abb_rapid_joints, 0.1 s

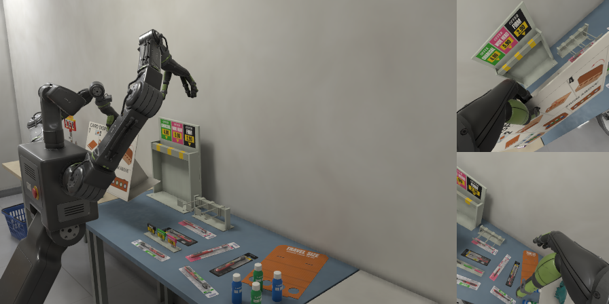R joints 150 24 -99 71 110 -98 46, 440 -117 651, 0 0 -100, 100 0 0, 96, tips 15 -12 123, 21 106 124, 4 106 125, -13 107 122, -28 104 102. L joints 125 75 -92 97 95 -101 23, 408 413 416, -28 0 -96, -96 0 28, 0, tips 14 -40 125, 20 -54 126, 4 -53 125, -13 -51 121, -28 -49 109. Torso joints 447. Base. Camera -428 -1489 863, 61 75 -26, 78 -63 -1
T_ROB_R: MoveAbsJ [150.2,24.0,-98.9,70.6,109.8,-97.8,46.3], vmax, fine, tool0;
T_ROB_R: g_MoveTo 96.0;
T_ROB_R: Set_thumb [14.9,-12.0,123.1];
T_ROB_R: Set_index [21.1,105.6,124.2];
T_ROB_R: Set_middle [3.9,106.3,125.3];
T_ROB_R: Set_ring [-12.6,106.7,121.6];
T_ROB_R: Set_little [-28.2,104.3,102.2];
T_ROB_L: MoveAbsJ [124.8,74.5,-91.8,97.2,94.8,-101.0,23.1], vmax, fine, tool0;
T_ROB_L: g_MoveTo 0.0;
T_ROB_L: Set_thumb [14.4,-40.5,124.5];
T_ROB_L: Set_index [19.9,-53.6,125.9];
T_ROB_L: Set_middle [3.8,-53.5,125.0];
T_ROB_L: Set_ring [-12.8,-51.0,121.0];
T_ROB_L: Set_little [-28.2,-49.1,109.2];
Set_torso [446.5];
Set_base [0.0,0.0,0.0];

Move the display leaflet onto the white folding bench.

T_ROB_R: MoveAbsJ [150.2,24.2,-98.9,70.6,109.8,-97.8,46.2], vmax, fine, tool0;
T_ROB_L: MoveAbsJ [124.9,74.3,-91.7,97.2,94.8,-101.1,23.3], vmax, fine, tool0;
T_ROB_L: Set_thumb [15.8,-61.1,115.7];
T_ROB_L: Set_index [19.6,-38.2,119.3];
T_ROB_L: Set_middle [3.9,-52.0,124.5];
T_ROB_L: Set_ring [-11.9,-48.7,119.8];
T_ROB_L: Set_little [-28.0,-48.8,109.1];
Set_base [0.0,-1.6,0.0];
